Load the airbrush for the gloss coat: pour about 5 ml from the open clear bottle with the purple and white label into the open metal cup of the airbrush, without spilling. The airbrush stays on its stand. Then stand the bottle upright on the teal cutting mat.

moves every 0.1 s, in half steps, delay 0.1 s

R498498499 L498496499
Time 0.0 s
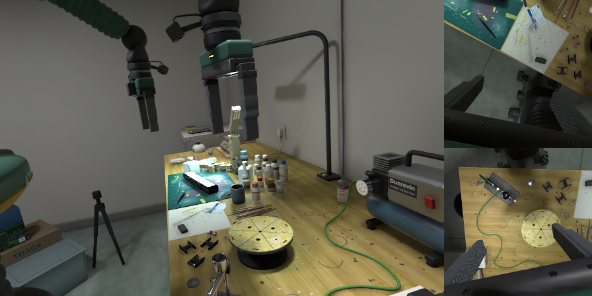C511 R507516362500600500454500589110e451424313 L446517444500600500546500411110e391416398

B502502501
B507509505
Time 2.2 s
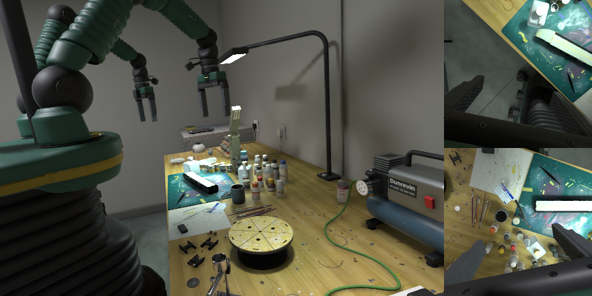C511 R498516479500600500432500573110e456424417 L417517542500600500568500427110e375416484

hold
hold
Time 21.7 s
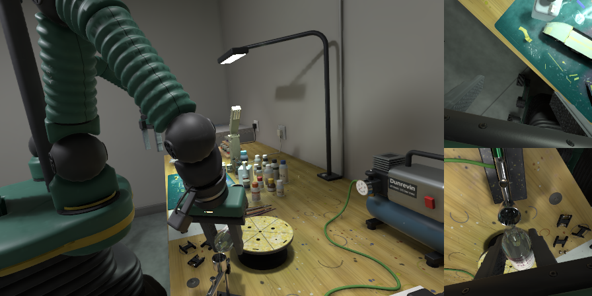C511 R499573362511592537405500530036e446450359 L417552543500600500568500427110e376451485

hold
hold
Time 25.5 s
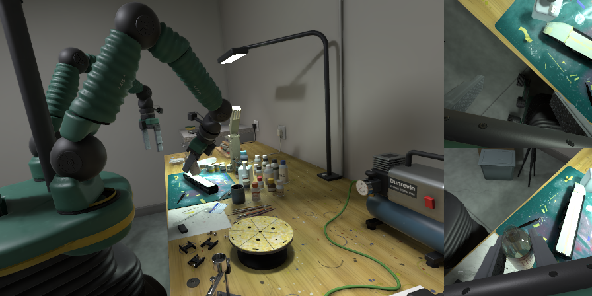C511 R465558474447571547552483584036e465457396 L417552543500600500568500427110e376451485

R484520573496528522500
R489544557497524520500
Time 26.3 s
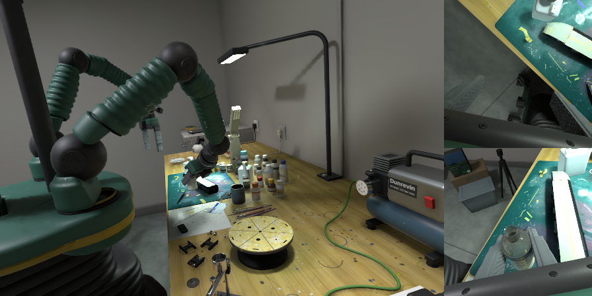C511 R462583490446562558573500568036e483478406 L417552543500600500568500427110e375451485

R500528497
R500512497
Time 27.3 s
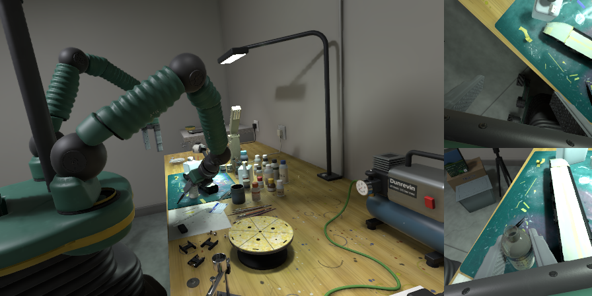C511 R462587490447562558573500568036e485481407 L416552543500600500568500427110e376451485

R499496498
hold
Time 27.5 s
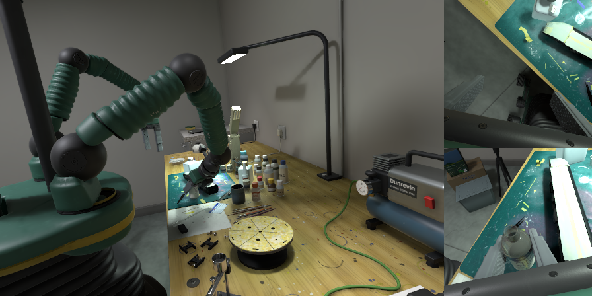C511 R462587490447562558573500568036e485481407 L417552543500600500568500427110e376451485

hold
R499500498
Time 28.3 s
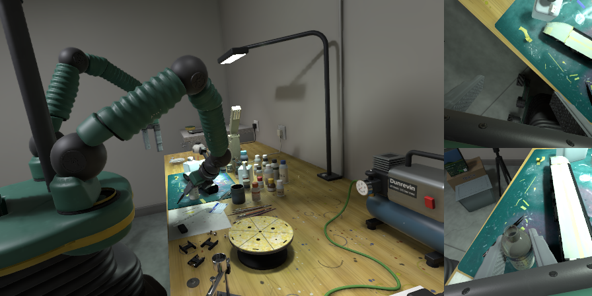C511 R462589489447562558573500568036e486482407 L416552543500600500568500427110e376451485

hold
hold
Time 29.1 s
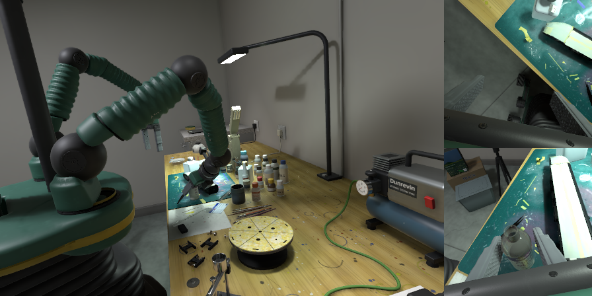C511 R462589490447562558573500568064e486482407 L417552543500600500568500427110e376451485

hold
hold
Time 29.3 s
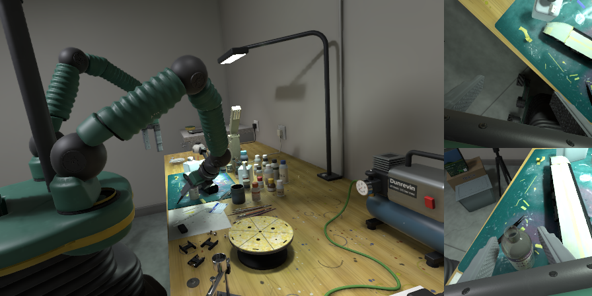C511 R462589490447562558573500568064e486482407 L416552543500600500568500427110e376451485

hold
R505488494
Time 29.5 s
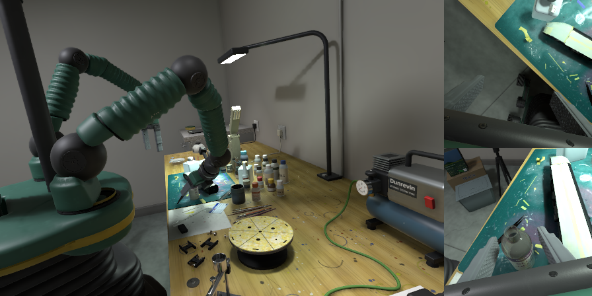C511 R462589490447562558573500568064e486482407 L417552543500600500568500427110e376451485

R514474482
R523454474
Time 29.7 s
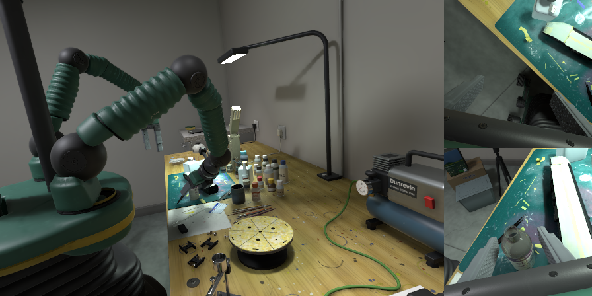C511 R463587489446562558573500568064e485480406 L417552543500600500568500427110e376451485

R528434467
R525418470
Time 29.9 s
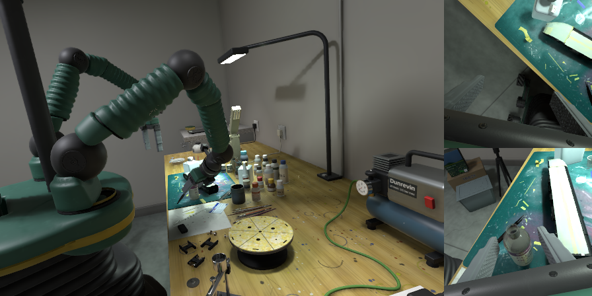C511 R466582486447562558574500568064e482475403 L417552543500600500568500427110e375451485

R520410476
R511418485
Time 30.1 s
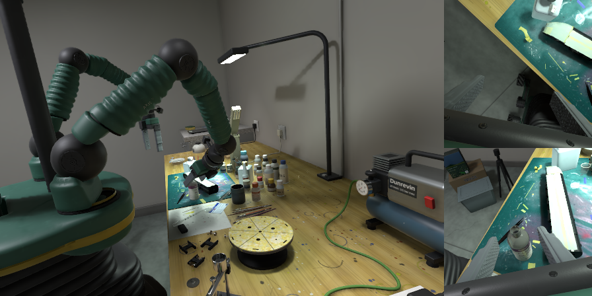C511 R469571482447562558574500568064e478468400 L417552543500600500568500427110e376451485

R506436491
R503460493501500502500
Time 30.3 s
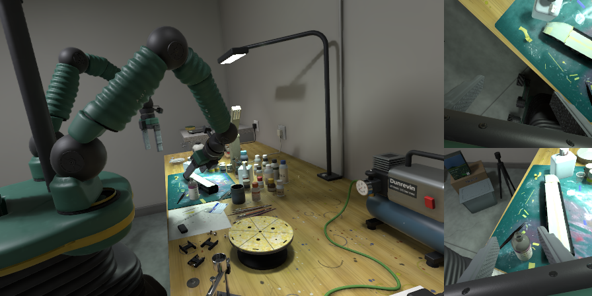C511 R469565481447562558574500568064e474464398 L416552543500600500568500427110e376451485

hold
hold
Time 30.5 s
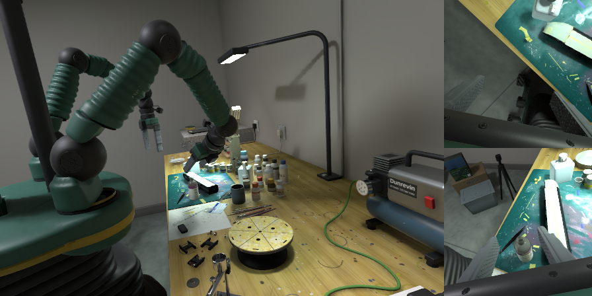C511 R470562481447562558574500567064e473463398 L416552543500600500568500427110e376451485

hold
hold
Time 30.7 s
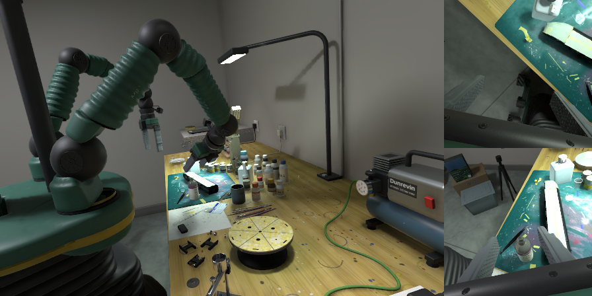C511 R470562481447562558574500568064e473463398 L417552543500600500568500427110e376451485

hold
hold
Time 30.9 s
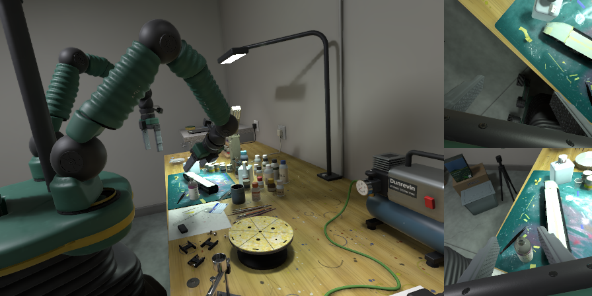C511 R470562481447562558574500568064e473463398 L417552543500600500568500427110e376451485

hold
hold
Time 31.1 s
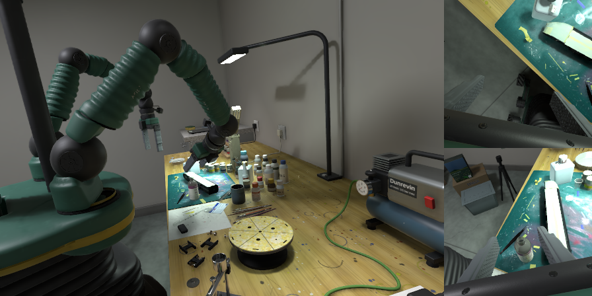C511 R470562481447562558574500568064e473463398 L416552543500600500568500427110e376451485

hold
hold
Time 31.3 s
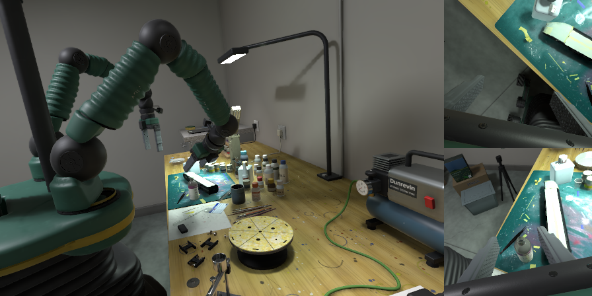C511 R470562481447562558574500568064e473463398 L417552543500600500568500427110e376451485

hold
hold
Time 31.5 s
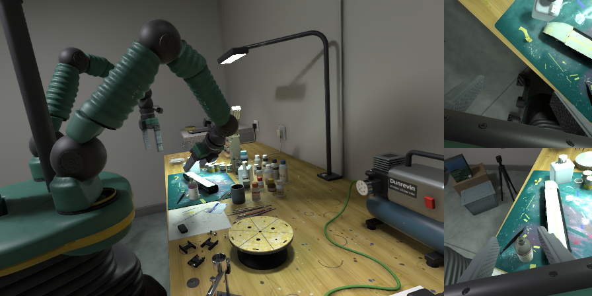C511 R470562481447562558574500568064e473463398 L417552543500600500568500427110e376451485

hold
hold
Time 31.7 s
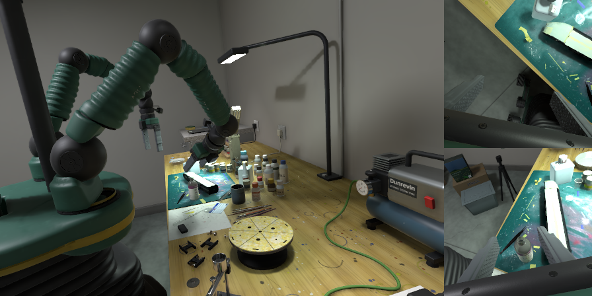C511 R470562481447562558574500568064e473463398 L417552543500600500568500427110e376451485

hold
hold
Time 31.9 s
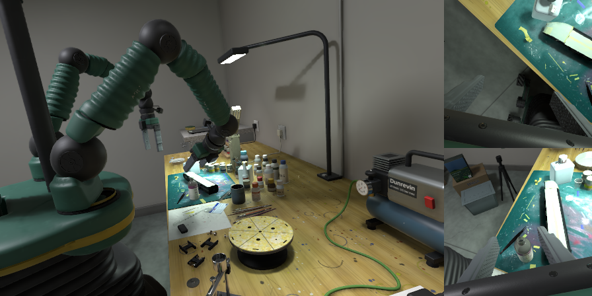C511 R470562481447562558574500568064e473463398 L417552543500600500568500427110e376451485

hold
hold
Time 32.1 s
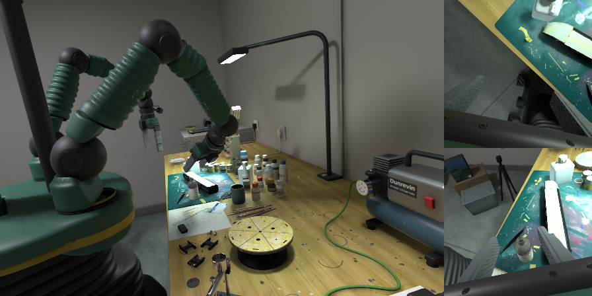C511 R470562481447562558574500568064e473463398 L417552543500600500568500427110e376451485

done
